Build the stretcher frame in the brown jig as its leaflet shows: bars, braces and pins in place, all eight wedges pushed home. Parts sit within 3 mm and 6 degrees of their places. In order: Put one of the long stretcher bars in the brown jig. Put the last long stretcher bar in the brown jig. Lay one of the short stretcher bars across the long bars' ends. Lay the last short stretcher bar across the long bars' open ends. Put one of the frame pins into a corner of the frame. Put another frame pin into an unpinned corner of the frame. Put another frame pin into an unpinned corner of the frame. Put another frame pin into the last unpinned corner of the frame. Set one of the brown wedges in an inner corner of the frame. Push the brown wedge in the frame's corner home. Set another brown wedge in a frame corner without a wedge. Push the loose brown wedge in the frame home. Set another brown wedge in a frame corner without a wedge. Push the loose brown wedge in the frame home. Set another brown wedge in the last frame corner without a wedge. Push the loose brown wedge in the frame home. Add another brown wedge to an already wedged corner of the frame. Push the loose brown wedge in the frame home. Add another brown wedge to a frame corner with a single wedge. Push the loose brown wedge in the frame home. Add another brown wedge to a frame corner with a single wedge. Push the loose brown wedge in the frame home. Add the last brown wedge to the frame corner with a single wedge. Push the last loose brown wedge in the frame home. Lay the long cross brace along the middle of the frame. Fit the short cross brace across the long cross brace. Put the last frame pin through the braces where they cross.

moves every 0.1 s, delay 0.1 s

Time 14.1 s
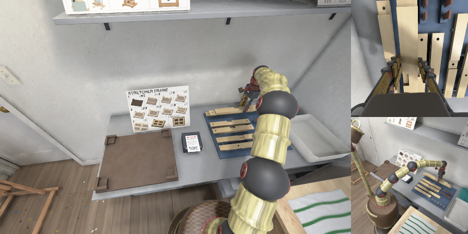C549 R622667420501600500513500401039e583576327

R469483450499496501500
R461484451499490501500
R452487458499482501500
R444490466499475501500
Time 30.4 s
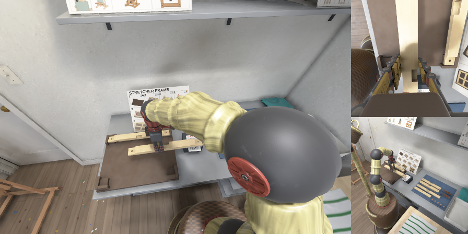C548 R476660339502600501486500599039e531537268

R449512459
R450516460
R451518461
R456521463
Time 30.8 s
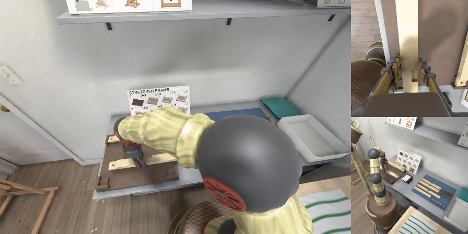C548 R452668319501600500486500599039e520539267

R462522468
R476523480
R490522491
R498513498
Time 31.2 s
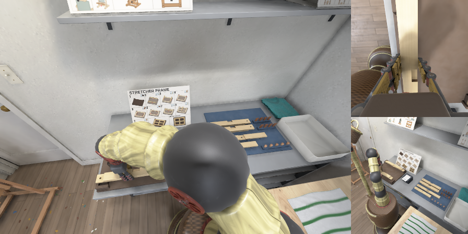C548 R441677311501600500485500599039e512543268

R501503499
hold
hold
hold
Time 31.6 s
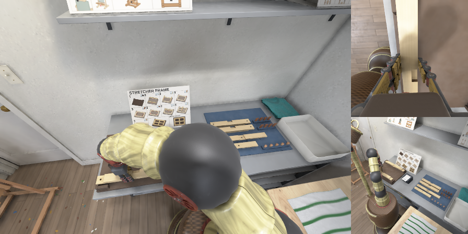C548 R441679310500600500485500599039e510544268

hold
R501498500
R502498500
R502498500
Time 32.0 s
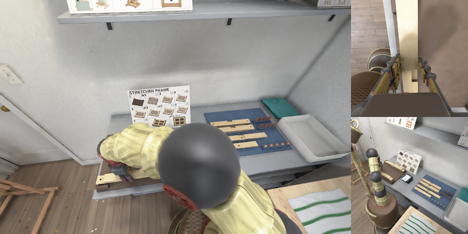C548 R441680310500600500485500599039e510544268

hold
hold
R501501499501500501500
R502504500501500503500
R502505500
